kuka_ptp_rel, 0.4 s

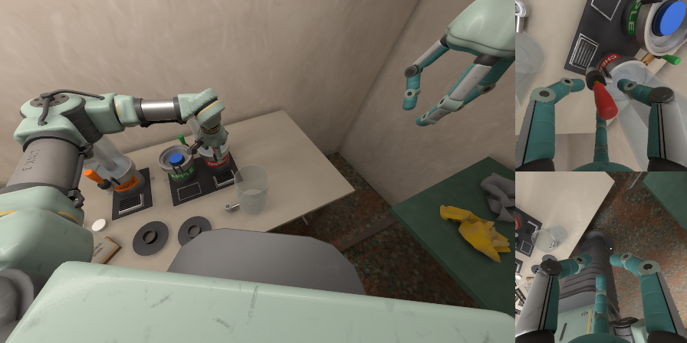R joints 126 50 -86 109 -113 142 -25, 383 -253 1353, 0 0 -100, -82 -58 0, 32, tips 0 -24 147, 21 12 146, -21 12 146. L joints 86 39 -96 107 -146 104 126, 541 213 1043, 27 15 -95, 0 99 16, 56, tips 0 36 147, 31 -18 146, -31 -17 147. Torso joints 502. Base. Camera 100 6 1528, 58 6 -81, 10 -100 0

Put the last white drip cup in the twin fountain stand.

R: PTP_REL {A1 0.01, A2 0.06, A3 -0.03, A4 -0.01, A5 -0.01, A6 0.00, A7 -0.07}
R: GRIP(31.9)
L: PTP_REL {A1 0.25, A2 -0.39, A3 3.64, A4 -10.66, A5 13.53, A6 0.91, A7 -11.67}
